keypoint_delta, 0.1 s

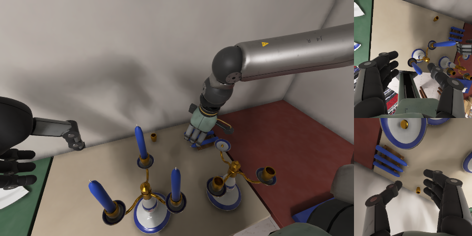R 80 428 400, -10 97 24, -53 15 -83, 47, tips 0 -33 145, 23 31 147, 0 31 147, -23 31 147. L -214 219 155, 1 94 34, 89 -17 42, 64, tips 0 42 145, 23 -40 147, 0 -40 147, -23 -40 147. Base. Camera 620, 0 66 75, 100 0 0

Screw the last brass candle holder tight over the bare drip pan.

R463521518476490516506500514t500503499i500498499m500497499r500498499 L500500500504499501496501498t500500500i500500500m500500500r500501500 B500500500
